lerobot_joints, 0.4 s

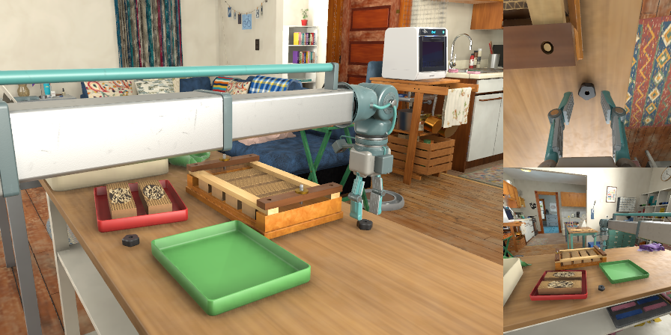R joints -5 89 255 255 0 -89 -84, 1015 90 841, 0 0 -100, 100 -1 0, 45. Torso joints 591. Camera 332 -503 1179, 53 80 -27, 83 -55 0
{"j1.pos": -5.3, "j2.pos": 89.3, "j3.pos": 254.8, "j4.pos": 254.8, "j5.pos": 0.2, "j6.pos": -89.3, "j7.pos": -83.9, "grip.pos": 46, "t1.pos": 590.7}

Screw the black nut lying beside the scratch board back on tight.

{"j1.pos": -5.3, "j2.pos": 88.0, "j3.pos": 254.9, "j4.pos": 254.9, "j5.pos": 0.2, "j6.pos": -88.1, "j7.pos": -83.8, "grip.pos": 46, "t1.pos": 590.7}
